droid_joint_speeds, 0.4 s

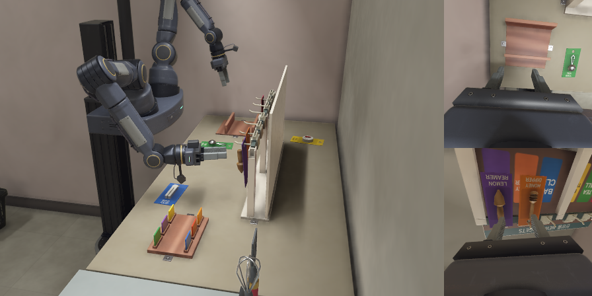R joints 80 57 27 104 93 63 -9, 476 -439 172, 97 23 4, -22 96 -15, 56. L joints 12 3 0 136 -37 26 16, 336 279 222, 26 0 -97, 0 -100 0, 59. Torso joints 567. Base. Camera 732 -1627 717, -19 90 -40, 98 21 0

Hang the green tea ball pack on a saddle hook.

[-0.12, -0.14, -0.18, -0.02, -0.61, 0.05, -0.01, 0.49, 0.00, 0.00, 0.00, 0.00, 0.00, 0.00, 0.00, 0.46, 0.000, 0.000, 0.000, 0.000]
